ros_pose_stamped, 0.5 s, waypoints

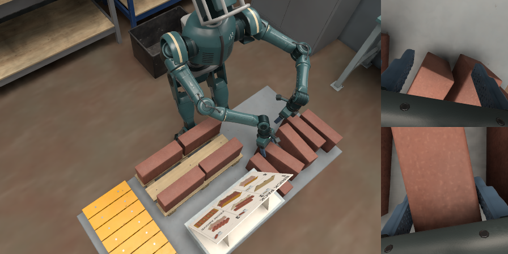R 582 95 86, 39 16 -91, 39 -92 0, 74. L 473 230 174, -18 -7 -98, -36 93 0, 78. Base. Camera 993 -659 1536, -43 26 -86, 46 89 4
right_pose: {position: {x: 0.5815, y: 0.0954, z: 0.0859}, orientation: {x: -0.956, y: -0.195, z: -0.213, w: 0.043}}
right_gripper: {position: 0.0735}
left_pose: {position: {x: 0.4733, y: 0.2300, z: 0.1743}, orientation: {x: 0.181, y: -0.979, z: 0.020, w: 0.095}}
left_gripper: {position: 0.0779}
base: {forward: 0.0000, left: 0.0000, turn_left: 0.000}

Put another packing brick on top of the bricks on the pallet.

right_pose: {position: {x: 0.5763, y: 0.0933, z: 0.0888}, orientation: {x: -0.957, y: -0.195, z: -0.213, w: 0.043}}
right_gripper: {position: 0.0569}
